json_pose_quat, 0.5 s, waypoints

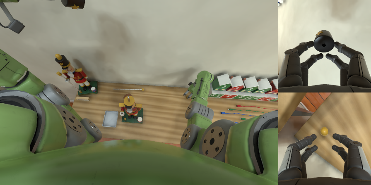R 507 -395 61, 0 1 -100, -76 65 1, 43, tips 18 -29 147, 18 30 147, -18 29 147, -18 -29 147. L 433 235 770, 74 -61 -30, 58 79 -20, 51, tips 18 32 147, 18 -36 147, -18 -11 142, -18 11 142. Base. Camera 95 4 887, 43 3 -90, 8 -100 0
{"right": {"position": [0.507, -0.395, 0.061], "rotation": [0.001, 0.416, -0.909, -0.003], "gripper": 0.043, "thumb": [0.018, -0.029, 0.147], "index": [0.018, 0.030, 0.147], "middle": [-0.018, 0.029, 0.147], "ring": [-0.018, -0.029, 0.147]}, "left": {"position": [0.433, 0.235, 0.770], "rotation": [0.533, 0.193, 0.782, -0.257], "gripper": 0.051, "thumb": [0.018, 0.032, 0.147], "index": [0.018, -0.036, 0.147], "middle": [-0.018, -0.011, 0.142], "ring": [-0.018, 0.011, 0.142]}, "base": [0.000, 0.000, 0.000]}

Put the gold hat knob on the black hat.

{"right": {"position": [0.506, -0.394, 0.046], "rotation": [-0.001, 0.416, -0.909, -0.001], "index": [0.018, 0.029, 0.147]}, "left": {"position": [0.433, 0.236, 0.787], "gripper": 0.037, "thumb": [0.018, 0.018, 0.144], "index": [0.018, -0.016, 0.142], "middle": [-0.018, -0.010, 0.142]}}
